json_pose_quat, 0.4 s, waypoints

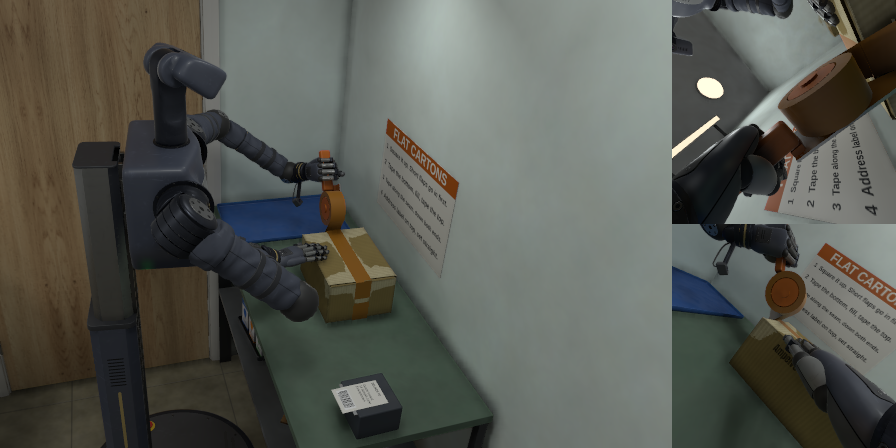R 393 176 78, 39 20 -90, 81 40 44, 30, tips 56 104 74, 27 143 97, 5 154 102, -17 145 97, -40 123 85. L 577 413 283, 96 -25 14, 29 86 -43, 0, tips 15 -58 110, 20 -39 78, 5 -35 76, -8 -30 74, -18 -29 74. Base. Camera 71 -1350 1153, 23 83 -50, 97 -22 8
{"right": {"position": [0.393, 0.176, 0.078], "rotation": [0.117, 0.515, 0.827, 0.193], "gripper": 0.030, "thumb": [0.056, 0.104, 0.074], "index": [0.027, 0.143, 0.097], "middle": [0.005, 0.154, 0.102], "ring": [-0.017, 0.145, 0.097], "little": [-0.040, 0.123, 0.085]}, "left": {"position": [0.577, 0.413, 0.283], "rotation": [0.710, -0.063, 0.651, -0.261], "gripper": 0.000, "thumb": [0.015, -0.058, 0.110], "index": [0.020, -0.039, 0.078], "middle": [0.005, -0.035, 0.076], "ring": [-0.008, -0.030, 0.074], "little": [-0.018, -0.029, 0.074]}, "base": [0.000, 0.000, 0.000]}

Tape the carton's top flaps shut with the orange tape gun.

{"right": {"position": [0.392, 0.175, 0.071], "rotation": [0.110, 0.518, 0.830, 0.177], "gripper": 0.015, "thumb": [0.055, 0.104, 0.074], "index": [0.027, 0.139, 0.102], "middle": [0.005, 0.146, 0.110], "ring": [-0.018, 0.143, 0.100], "little": [-0.040, 0.122, 0.085]}, "left": {"position": [0.577, 0.414, 0.284], "rotation": [0.715, -0.080, 0.629, -0.294], "thumb": [0.014, -0.078, 0.095], "index": [0.020, -0.035, 0.071], "middle": [0.006, -0.032, 0.071], "ring": [-0.008, -0.029, 0.070], "little": [-0.016, -0.028, 0.069]}, "base": [0.000, 0.000, -0.001]}
